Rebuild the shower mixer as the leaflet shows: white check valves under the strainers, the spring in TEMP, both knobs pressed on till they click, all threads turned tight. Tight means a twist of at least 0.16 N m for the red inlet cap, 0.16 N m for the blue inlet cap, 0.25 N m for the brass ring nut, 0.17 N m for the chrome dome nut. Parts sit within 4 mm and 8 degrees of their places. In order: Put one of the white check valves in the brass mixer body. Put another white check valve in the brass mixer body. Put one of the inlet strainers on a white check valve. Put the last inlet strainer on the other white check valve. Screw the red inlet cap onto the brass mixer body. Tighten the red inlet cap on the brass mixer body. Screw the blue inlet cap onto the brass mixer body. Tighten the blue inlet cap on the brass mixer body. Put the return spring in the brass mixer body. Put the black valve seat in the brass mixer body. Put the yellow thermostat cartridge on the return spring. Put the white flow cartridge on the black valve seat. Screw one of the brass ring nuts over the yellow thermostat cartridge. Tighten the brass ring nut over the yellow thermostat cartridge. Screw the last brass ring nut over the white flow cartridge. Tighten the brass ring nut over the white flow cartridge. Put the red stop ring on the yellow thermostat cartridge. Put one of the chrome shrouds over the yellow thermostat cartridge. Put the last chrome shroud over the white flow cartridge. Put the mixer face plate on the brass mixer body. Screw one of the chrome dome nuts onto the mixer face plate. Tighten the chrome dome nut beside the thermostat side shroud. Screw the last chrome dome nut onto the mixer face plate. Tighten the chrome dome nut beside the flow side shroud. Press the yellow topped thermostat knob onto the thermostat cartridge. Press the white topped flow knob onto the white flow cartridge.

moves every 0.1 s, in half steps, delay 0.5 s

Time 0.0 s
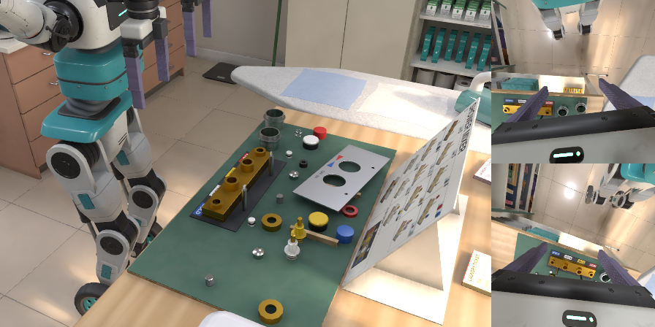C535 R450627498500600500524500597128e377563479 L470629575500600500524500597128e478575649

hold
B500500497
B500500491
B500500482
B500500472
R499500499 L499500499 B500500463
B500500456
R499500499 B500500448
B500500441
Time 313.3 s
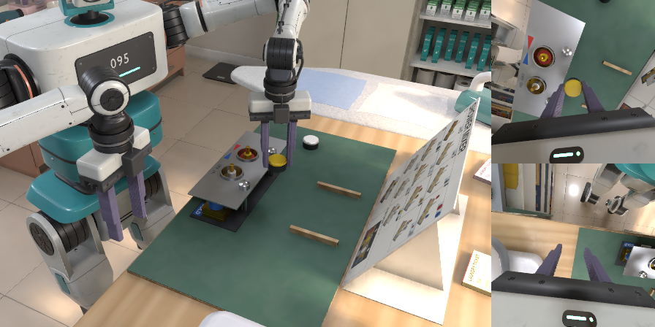C535 R450651414500600500544500590056e385597379 L516662486501600499597499523042e528587561

L492502509
L497502500501498501500
L499500499500500500500
hold
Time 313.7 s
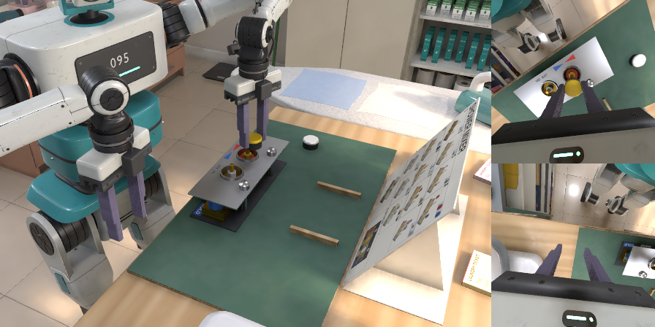C535 R450651414500600500544500590056e385597379 L504659500501600499566500575042e525584572

L500500500
L500508500
L501514499
L501516499
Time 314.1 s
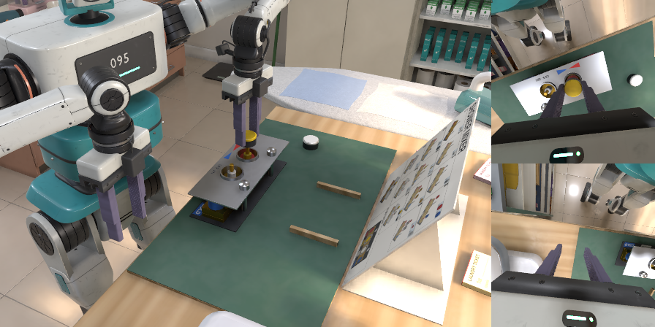C535 R450651414500600500544500590056e385597379 L503660501500600501561500579042e525584572

L501516501
hold
L500502500
hold
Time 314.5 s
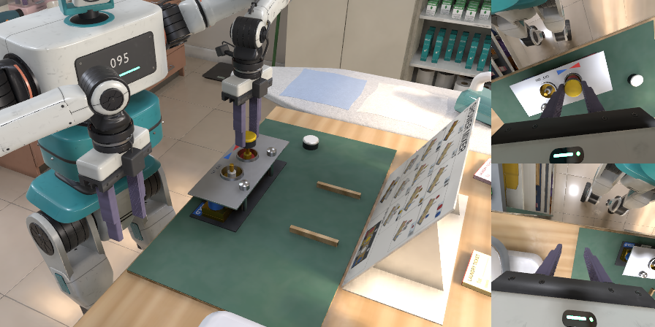C535 R450651414500600500544500590056e385597379 L503661501500600500561500579042e525585572

hold
L500508500
L500518500
L500520500
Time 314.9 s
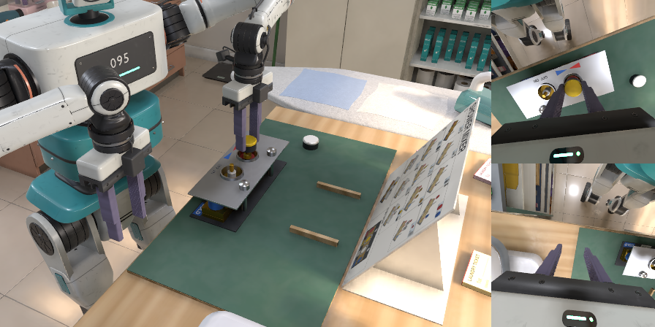C535 R450651414500600500544500590056e385597379 L503663501500600500561500579042e525586572

L499518501
L500518500
L500520500500500500500
L499520501
hold
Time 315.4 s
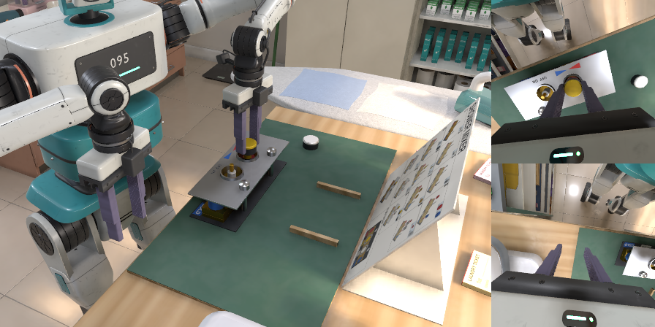C535 R450651414500600500544500590056e385597379 L503666501500600500561500579042e526587572

hold
L499510501
L499502501
L499498501
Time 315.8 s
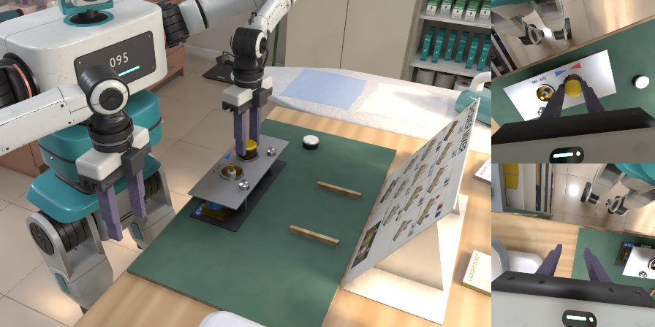C535 R449651414500600500544500590056e385597379 L503666501500600500561500579042e526587572

L499494501
hold
hold
L500500500500500500500
hold
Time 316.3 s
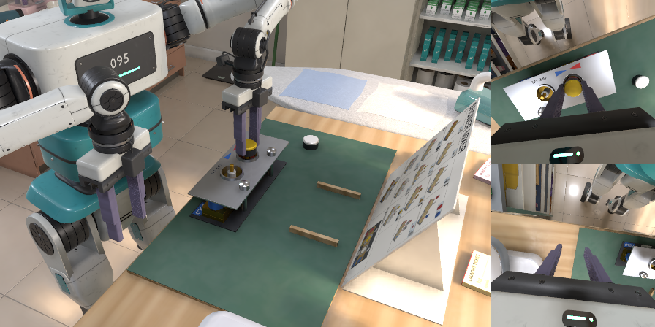C535 R450651414500600500544500590056e385597379 L503666501500600500561500579042e526587572

hold
hold
L499500501500500500513
hold
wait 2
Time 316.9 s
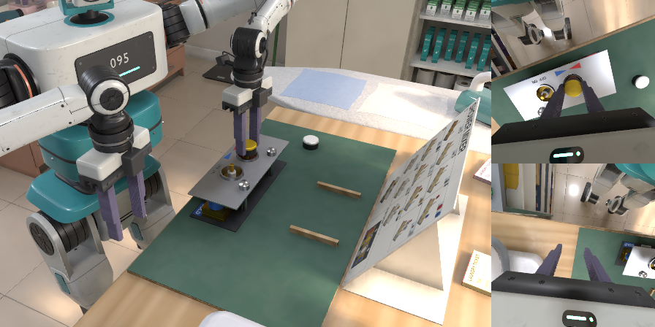C535 R450651414500600500544500590056e385597379 L503666501500600500561500579042e526587572

hold
L501500499
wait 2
L501476501
L506456505
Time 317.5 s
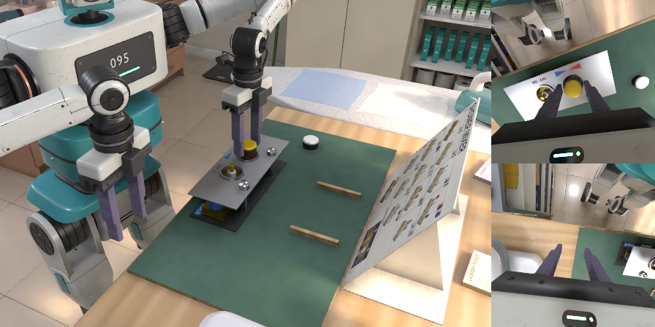C535 R450651414500600500544500590056e385597379 L503666501500600500561500579055e526587572

L530462527500496500500
L557480551501492501500
L572498564501492501500
L576510568500492500500
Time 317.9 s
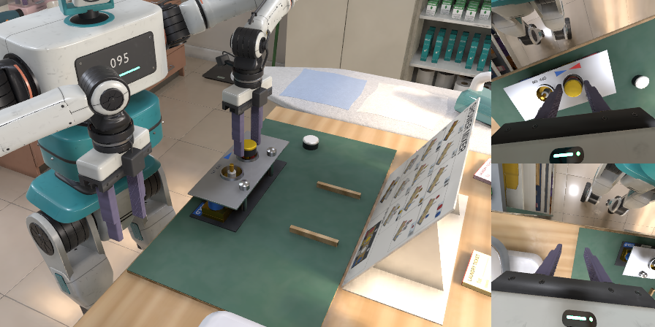C535 R450651414500600500544500590056e385597379 L503664501500600500561500579055e525587573

L575524567501490499500
L575534567501490499500
L576538565501492499500
L576540565501492499500
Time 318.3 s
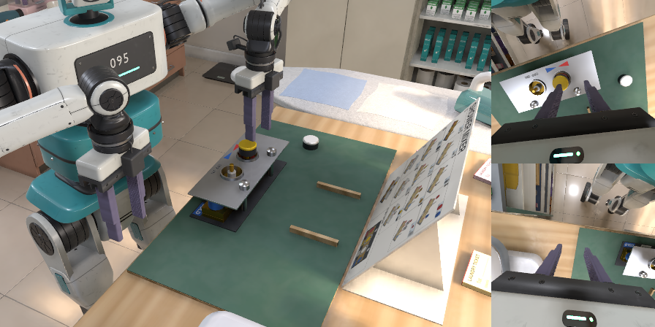C535 R450651414500600500544500590056e385597379 L514659511499600500557501582055e521591586

L572548561501490499500
L564556554501490499500
L554552545501492499500
L540540536501492499500
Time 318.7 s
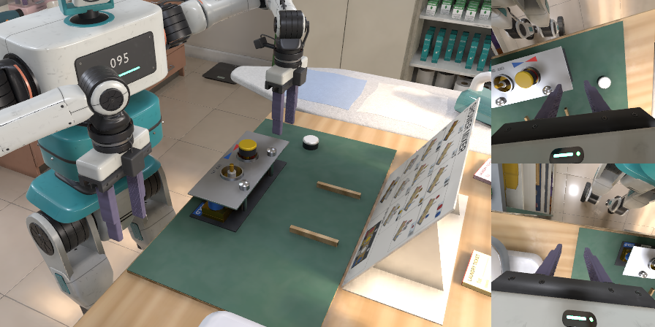C535 R450651414500600500544500590056e384597379 L530665525499600499552501586055e515600599

L522522520
hold
hold
hold
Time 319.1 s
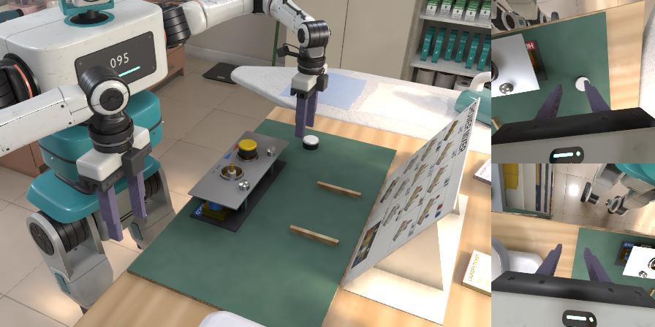C535 R450651414500600500544500590056e385597379 L544676537499600500546501589055e511605604

hold
L501512499
L500524497500500497500
L499524499
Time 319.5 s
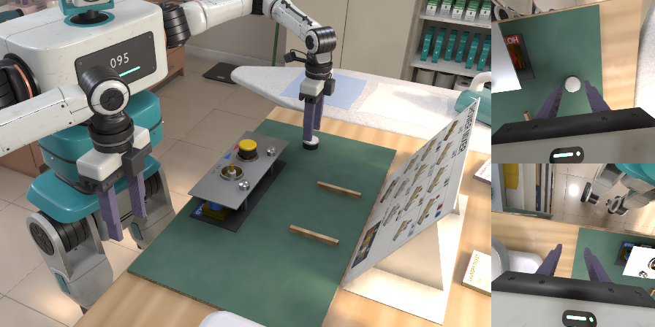C535 R450651414500600500544500590056e385597379 L547679540499600500544500590055e510605605

L500518500
L500518500
L500522500
L500514500
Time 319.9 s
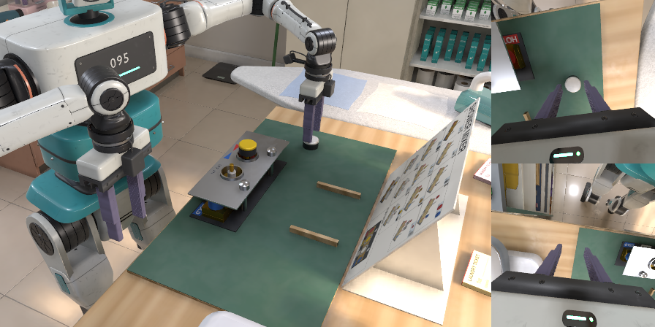C535 R450651414500600500544500590056e385597379 L547682540500600500544500590055e510606605

hold
L500500500
hold
L500500500500500500460
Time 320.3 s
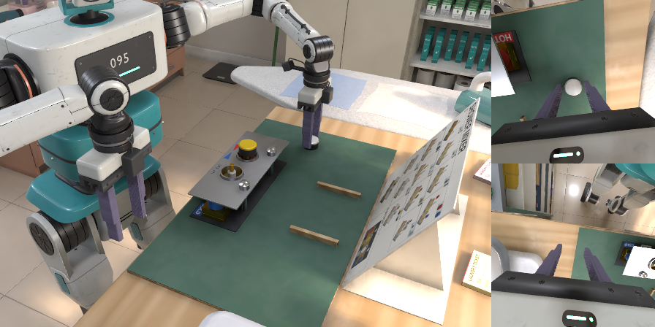C535 R450651414500600500544500590056e385597379 L547686540501600500544500590055e510606604

L500500500500500500460
L500500500500500500460
hold
L500500500500500500460
L500500500500500500490
L500500500500500500490
L500500500500500500490
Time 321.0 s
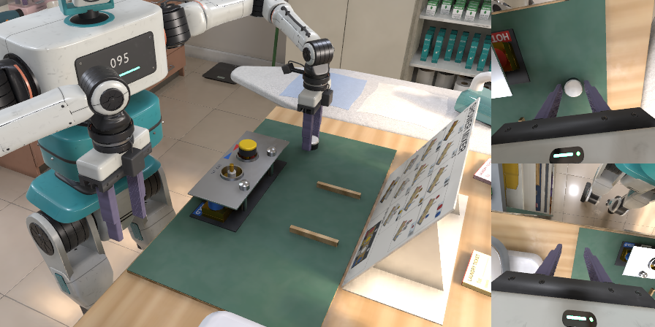C535 R450651414500600500544500590056e385597379 L547687540501600500544500590054e511606604

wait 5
L491474492
Re501500501 L482446481e503486497
L467428462
L453424447
L443430438
L437436433
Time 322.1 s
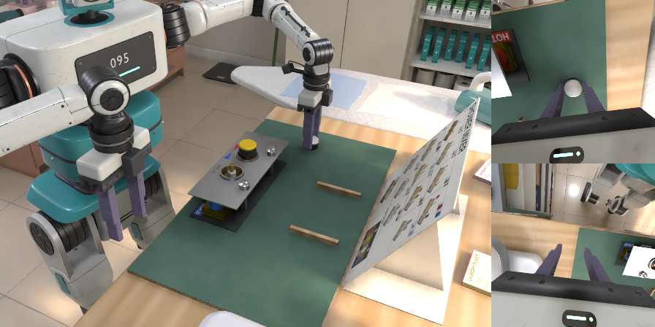C535 R450651414500600500544500590056e385597379 L547686540501600500544500590043e510606604

L432448429e531458447
L429460423e531450442
L426468421
L426474418
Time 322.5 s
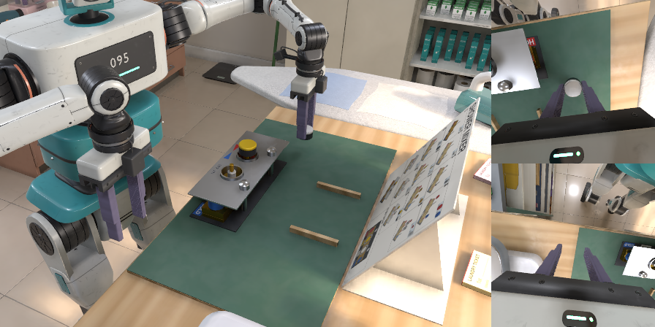C535 R450651414500600500544500590056e385597379 L538671530501600500543499590043e514601600

L424486417
L423496415497500503500e520458405
L423500415
L424502417
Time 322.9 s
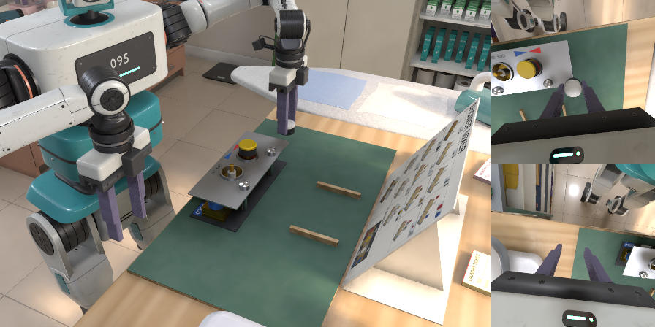C535 R450651414500600500544500590056e385597379 L523660514502600501543499590043e521591587

L435510429
L452518446
L474512469
hold
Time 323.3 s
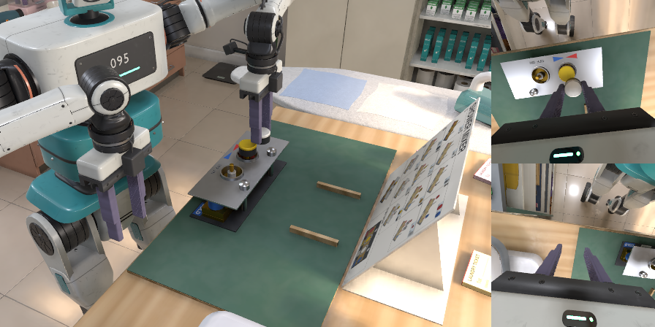C535 R450651414500600500544500590056e385597379 L507657496501600501543499590043e525582565

hold
hold
L500508500
L500516500
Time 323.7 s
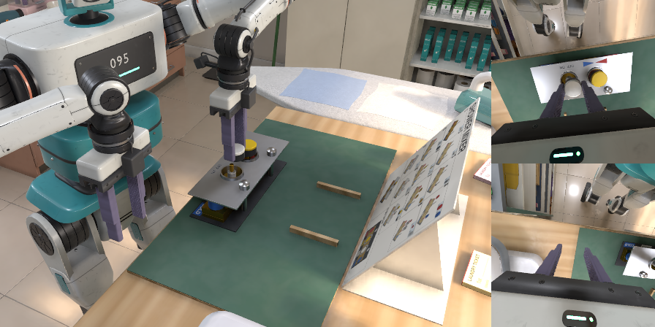C535 R450651414500600500544500590056e385597379 L494660483501600501544499590043e526579549

L500518500
L500516500e500500497
L500510500
L500502500
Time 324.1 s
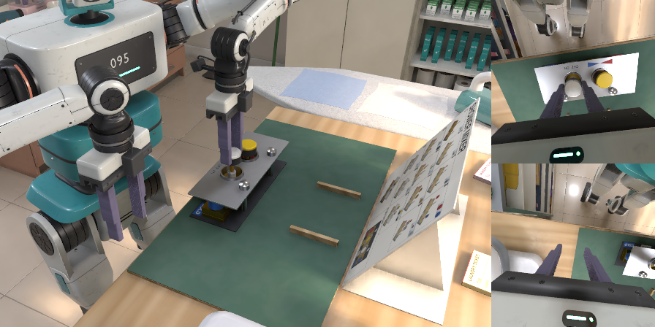C535 R450651414500600500544500590056e385597379 L494660482500600500544500590043e526580549

hold
hold
L500508500
L500516500
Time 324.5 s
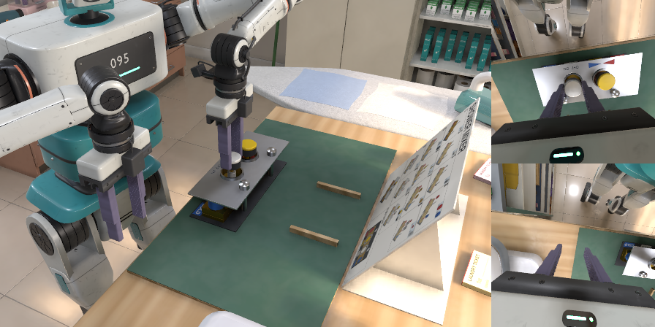C535 R450651414500600500544500590056e385597379 L494664482500600500544500590043e526580548

L500520500
L500518500
L500518500
L500522500
hold
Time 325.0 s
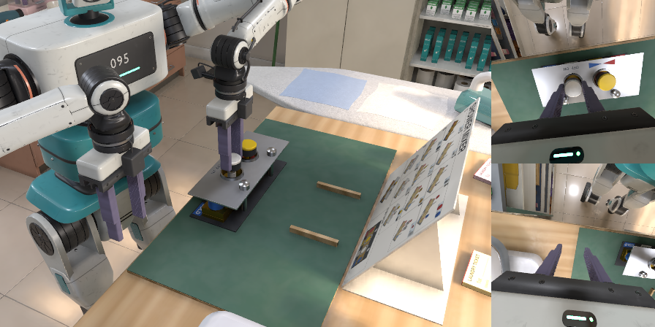C535 R450651414500600500544500590056e385597379 L494665482500600500544500590043e527581548

hold
L500512500
L500504500
L500500500
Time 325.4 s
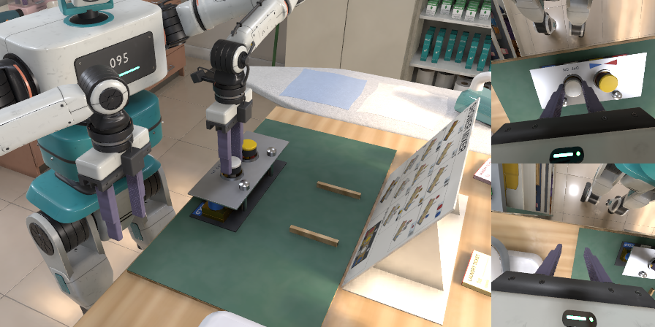C535 R449651414500600500544500590056e385597379 L494666482501600500544500590043e527582547

L500496500
hold
hold
L500500500500500500500
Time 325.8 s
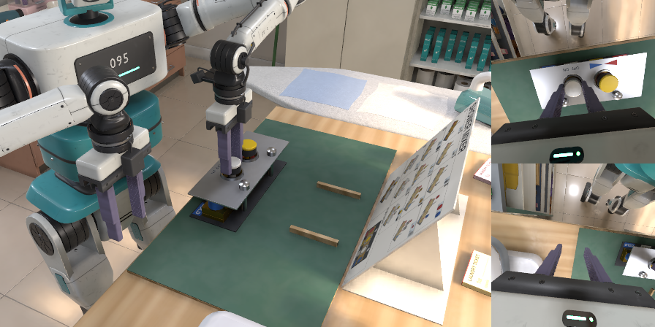C535 R449651414500600500544500590056e385597379 L494666482501600500544500590043e527582547

hold
hold
hold
L500500500500500500511
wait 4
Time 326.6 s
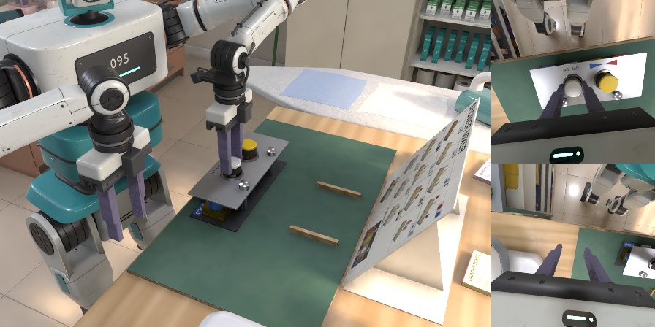C535 R450651414500600500544500590056e385597379 L494666482501600500544500590043e527582547

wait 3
L500476503
L503452508
L516446536500500503500
L529452566
L538460587
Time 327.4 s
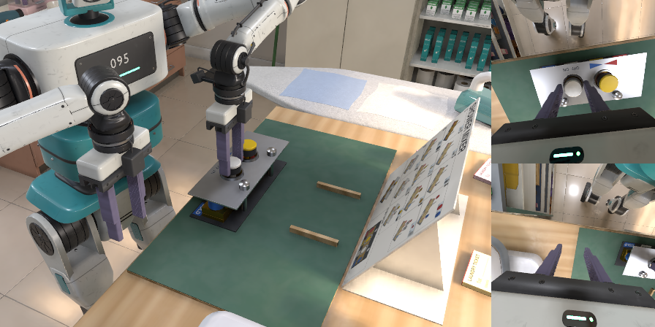C535 R450651414500600500544500590056e385597379 L494666482501600500544500590054e527582547

L541464595
L541470598e473524615
L540478600
L543484602
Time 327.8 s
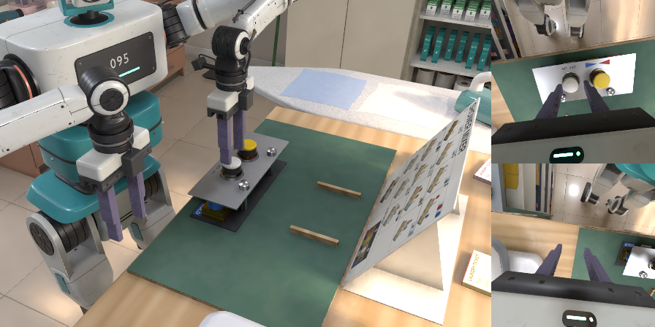C535 R449651414500600500544500590056e385597379 L496657488500600500543500590054e526580560

L543486600
L536492586
L529496566
L518500537
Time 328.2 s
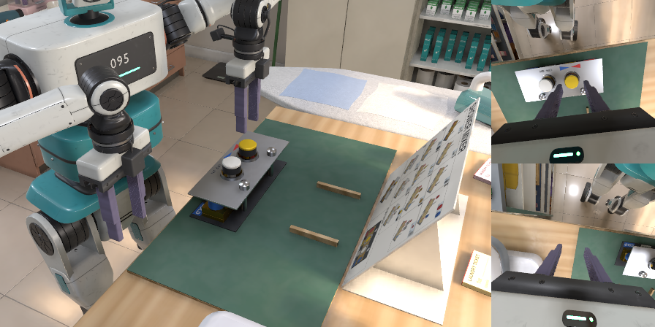C535 R450651414500600500544500590056e385597379 L505649508499600499544501590054e520587586

L508500512
hold
L500500500
hold
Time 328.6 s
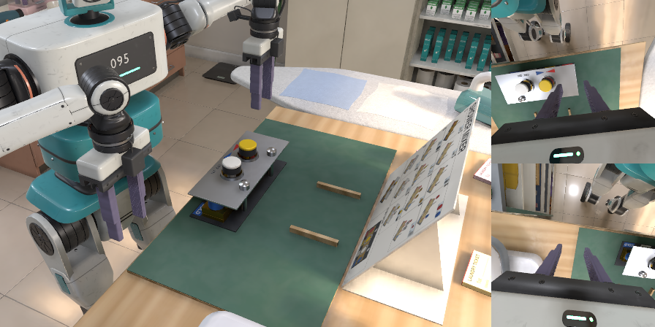C535 R450651414500600500544500590056e385597379 L513647528499600499544502590054e511598603

hold
hold
hold
hold
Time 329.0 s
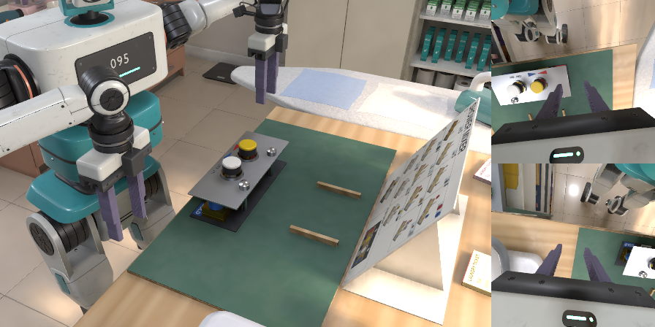C535 R450651414500600500544500590056e385597379 L514647531499600500544501590054e510599604

hold
hold
hold
hold
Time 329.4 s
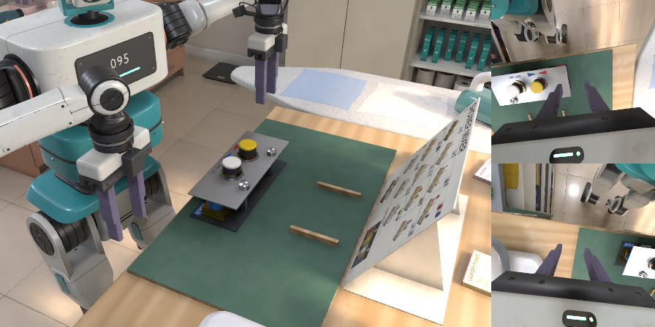C535 R450651414500600500544500590056e385597379 L514647531499600500544500590054e510599604

hold
hold
hold
